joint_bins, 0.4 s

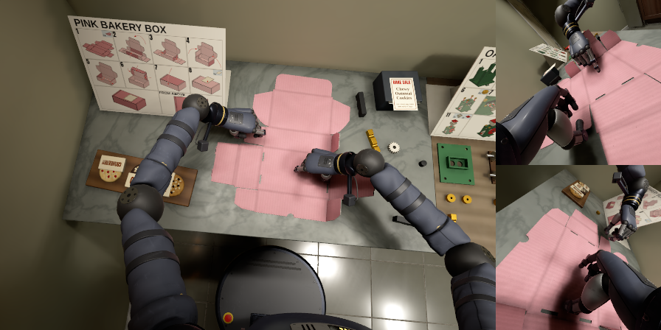R joints 37 27 -58 87 66 -58 -37, 485 -32 17, -1 0 -100, 21 98 0, 50, tips 14 3 124, 15 93 126, 6 43 74, -10 40 66, -21 39 59. L joints 53 31 -66 49 120 -65 -94, 585 167 33, 2 -26 -96, -4 96 -26, 10, tips 17 -29 106, 17 -66 108, 6 -43 74, -10 -40 66, -21 -39 60. Torso joints 844. Base. Camera 245 155 947, 26 1 -97, 10 -100 1

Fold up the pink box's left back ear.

128 127 128 128 128 128 129 93 129 126 129 128 128 128 128 128 128 128 128 128 128 128 128 124 117 130 103 125 125 112 29 127 131 129 128 128 128 128 128 128 128 128 128 128 128 128 128 128 128 128
